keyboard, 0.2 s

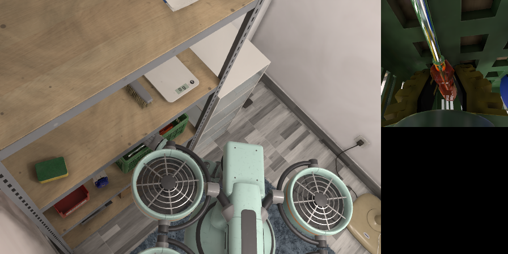R 145 1702 786, 42 86 31, -67 6 74, 21. Camera 1739, 17 88 44, 98 -19 0

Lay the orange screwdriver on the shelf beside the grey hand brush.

> a8 r32 w8 i1 q1 j2 x18
